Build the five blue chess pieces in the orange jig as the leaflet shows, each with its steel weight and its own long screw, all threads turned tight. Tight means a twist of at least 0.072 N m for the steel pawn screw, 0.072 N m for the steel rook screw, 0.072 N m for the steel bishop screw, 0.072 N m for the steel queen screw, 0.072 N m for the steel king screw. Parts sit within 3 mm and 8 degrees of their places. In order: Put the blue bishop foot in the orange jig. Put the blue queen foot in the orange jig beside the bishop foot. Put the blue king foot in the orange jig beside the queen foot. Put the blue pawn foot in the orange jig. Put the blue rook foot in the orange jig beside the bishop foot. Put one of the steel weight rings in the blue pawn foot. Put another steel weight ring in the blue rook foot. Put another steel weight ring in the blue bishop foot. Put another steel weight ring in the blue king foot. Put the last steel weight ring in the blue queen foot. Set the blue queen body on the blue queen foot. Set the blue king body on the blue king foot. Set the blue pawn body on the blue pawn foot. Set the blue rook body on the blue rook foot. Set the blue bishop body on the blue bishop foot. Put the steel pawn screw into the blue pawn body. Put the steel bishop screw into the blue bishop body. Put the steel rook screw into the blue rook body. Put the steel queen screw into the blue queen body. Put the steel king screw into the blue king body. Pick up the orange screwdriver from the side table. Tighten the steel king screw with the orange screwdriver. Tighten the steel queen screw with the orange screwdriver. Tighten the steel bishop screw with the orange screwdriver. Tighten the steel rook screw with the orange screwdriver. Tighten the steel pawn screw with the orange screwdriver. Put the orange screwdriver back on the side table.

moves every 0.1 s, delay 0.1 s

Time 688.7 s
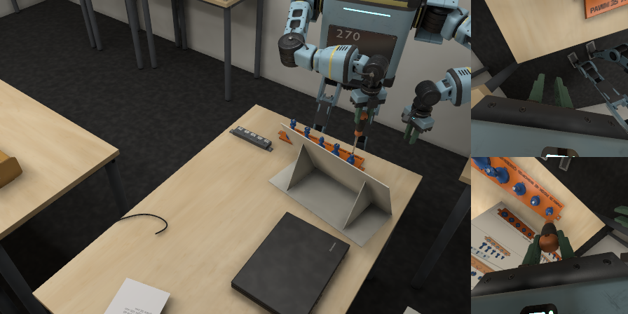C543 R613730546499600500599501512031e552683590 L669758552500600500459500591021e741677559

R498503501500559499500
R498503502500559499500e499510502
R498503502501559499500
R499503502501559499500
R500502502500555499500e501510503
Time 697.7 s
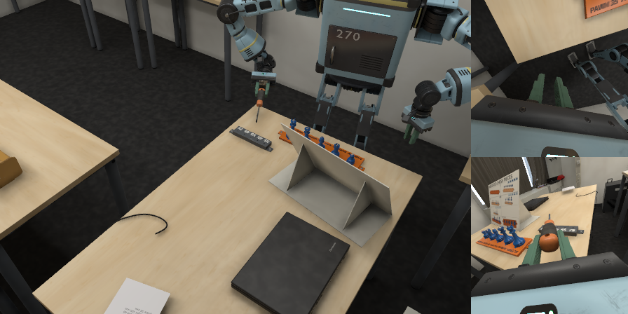C543 R525760629488513402401499512031e492687684 L669758552500600500459500591021e741677559

R501525511496494500500e507522497
R501517504e506516498
R501509500500500500500
hold
hold
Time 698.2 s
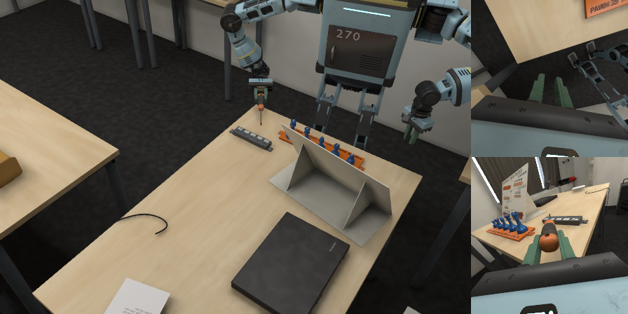C543 R526770633497508400400500504031e495696683 L669758552500600500459500591021e741677559

hold
hold
R500504499
R500509498499499500500
R500515497e505512500
R500519496500500500500e508516504
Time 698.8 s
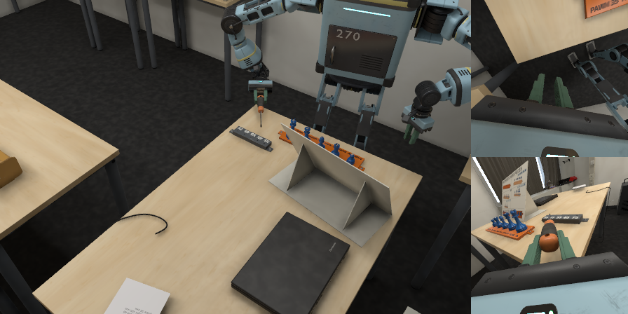C543 R526772633497508400400500503031e496698682 L669758552500600500459500591021e741677559

R500519497e508515501
R500516497e506513497
R500513498
R501510498
R500506499
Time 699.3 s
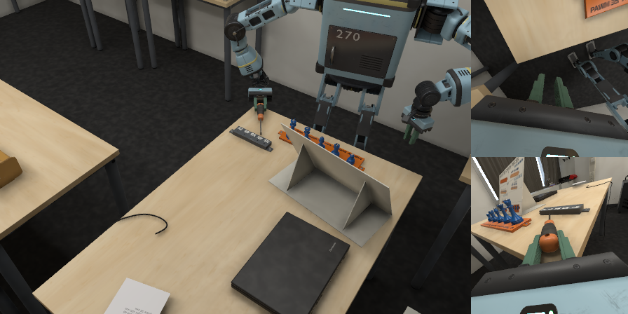C543 R526781631497508400400500503031e500706682 L669758552500600500459500591021e741678559

R500505500
hold
R500504500
hold
hold
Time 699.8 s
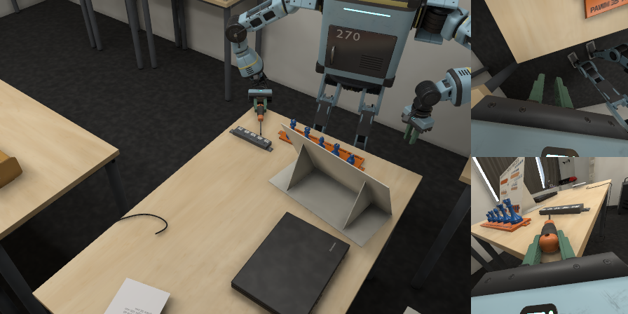C543 R526782631497506400400500503031e501708681 L669758552500600500459500591021e741678559

R500502500502500500521
R500501500
R499500500502500500500
hold
hold
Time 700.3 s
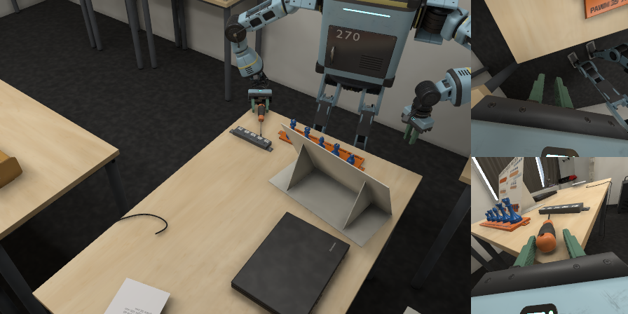C543 R525782631497508400400500503052e500707681 L669758552500600500459500591021e741678559

hold
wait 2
R501494502
R501488504
R500482506
R499477508
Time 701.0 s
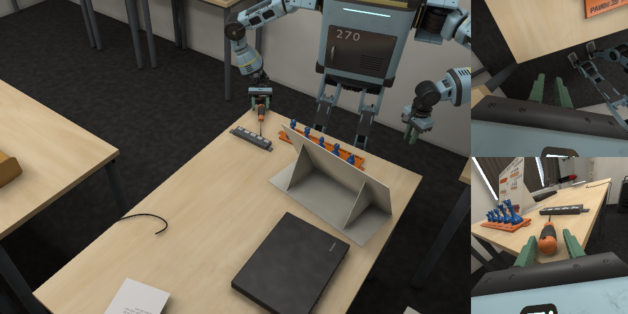C543 R526780632497508400400500503052e499705683 L669758552500600500459500591021e741678559

R499471508
R500466507
R500464506
R500463506
R499466506
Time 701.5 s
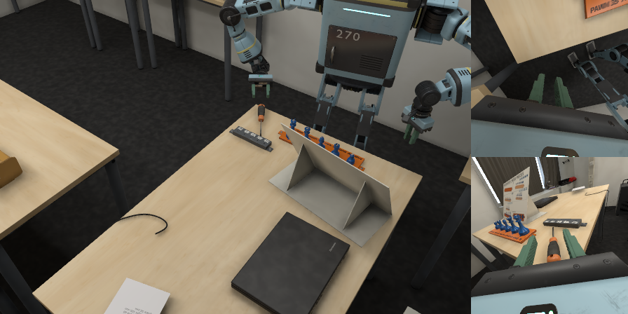C543 R526763636497509400400500503052e495690691 L669758552500600500459500591021e741678559

R499471505
R500479504
R500487502
R500494501
hold
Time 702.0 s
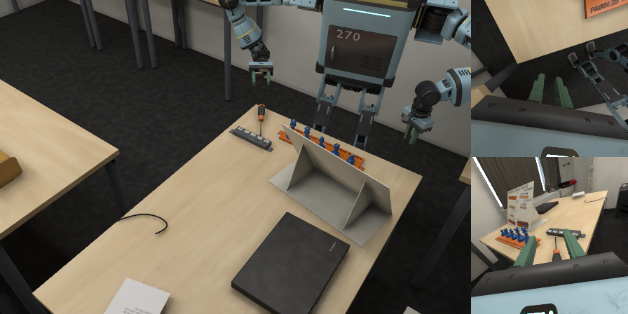C543 R526750638497509400400500503052e494677698 L669758552500600500459500591021e741678559

hold
hold
hold
hold
hold
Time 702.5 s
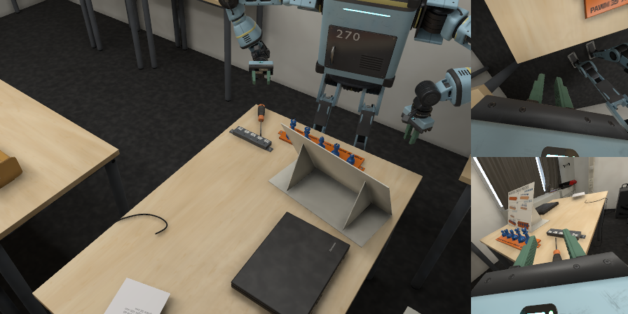C543 R526749638497508400400500503052e494676698 L669758552500600500459500591021e741678559

hold
hold
hold
hold
hold
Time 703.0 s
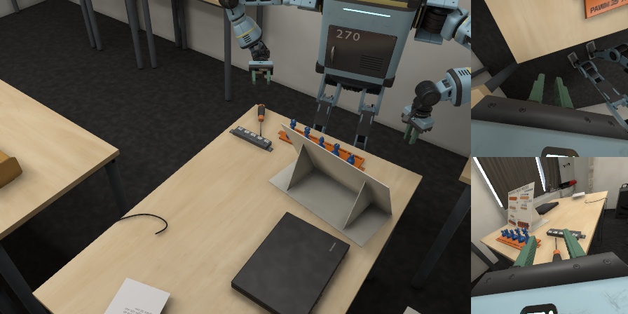C543 R526749638497508400400500503052e494676698 L669758552500600500459500591021e741678559

done
